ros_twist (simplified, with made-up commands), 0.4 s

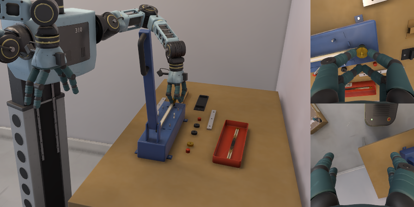R 329 -261 305, 0 0 -100, 0 100 0, 112, tips 19 -66 131, 19 66 131, -19 66 131, -19 -66 131. L 358 370 100, 9 1 -100, -10 100 0, 18, tips 19 16 130, 19 -17 131, -19 -5 127, -19 6 127. Base. Camera 1034 -813 640, -51 77 -38, 82 57 3

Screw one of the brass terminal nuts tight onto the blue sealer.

right_twist: {linear: {x: 0.000, y: 0.000, z: 0.000}, angular: {x: 0.00, y: 0.00, z: 0.00}}
right_gripper: {position: 0.112}
right_thumb: {thumb_x: 0.000, thumb_y: 0.000, thumb_z: 0.000}
right_index: {index_x: 0.000, index_y: 0.000, index_z: 0.000}
right_middle: {middle_x: 0.000, middle_y: 0.000, middle_z: 0.000}
right_ring: {ring_x: 0.000, ring_y: 0.000, ring_z: 0.000}
left_twist: {linear: {x: -0.017, y: -0.035, z: 0.000}, angular: {x: 0.00, y: 0.00, z: -2.11}}
left_gripper: {position: 0.003}
left_thumb: {thumb_x: 0.000, thumb_y: 0.013, thumb_z: 0.008}
left_index: {index_x: 0.000, index_y: -0.018, index_z: 0.013}
left_middle: {middle_x: 0.000, middle_y: -0.016, middle_z: 0.013}
left_ring: {ring_x: 0.000, ring_y: 0.016, ring_z: 0.010}
cmd_vel: {linear: {x: 0.000, y: 0.000}, angular: {z: 0.000}}
